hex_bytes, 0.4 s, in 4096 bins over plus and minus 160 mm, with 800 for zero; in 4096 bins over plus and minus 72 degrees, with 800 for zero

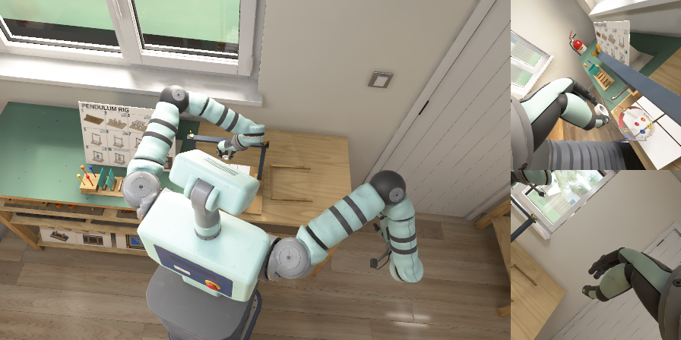R 482 1082 508, -6 77 64, -8 -64 76, 22, tips 12 22 104, 20 56 105, 5 57 105. L -30 1155 793, 0 100 0, 100 0 -8, 11, tips 12 -23 105, 13 -56 105, 5 -38 52. Base. Camera 1486, 6 84 54, 100 -7 0

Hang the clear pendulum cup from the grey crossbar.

800800800800800800B938008008008008008008008008008257FA8038018007F2FFF800800800800800800800800800800800800
